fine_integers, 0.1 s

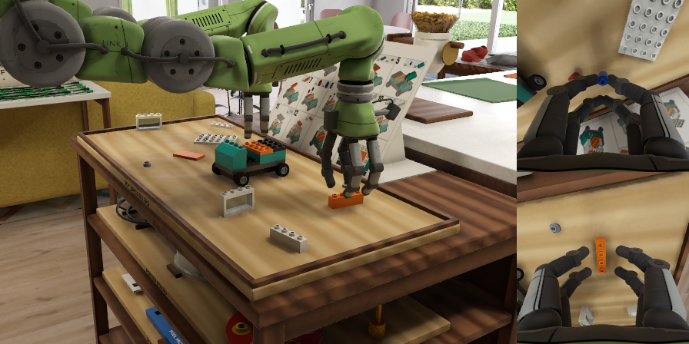R 608 -260 58, 0 0 -100, -13 -99 0, 38, tips 18 -27 147, 18 27 147, -18 27 147, -18 -26 147. L 646 105 61, 0 0 -100, 49 87 0, 9, tips 18 12 145, 18 -13 146, -18 -4 146, -18 6 145. Base. Camera -14 -950 404, 50 80 -34, 85 -53 1
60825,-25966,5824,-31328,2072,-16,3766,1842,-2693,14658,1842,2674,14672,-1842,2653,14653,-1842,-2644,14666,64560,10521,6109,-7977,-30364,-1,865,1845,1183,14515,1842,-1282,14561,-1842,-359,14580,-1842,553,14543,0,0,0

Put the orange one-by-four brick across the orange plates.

60801,-25736,5528,-31328,2073,-19,2676,1842,-1993,14458,1842,1574,14372,-1842,1653,14353,-1842,-1544,14366,64519,10522,6140,-7978,-30368,-4,0,1845,-1536,12906,1842,2649,11929,-1842,3565,11419,-1842,-3230,11594,-17,12,1
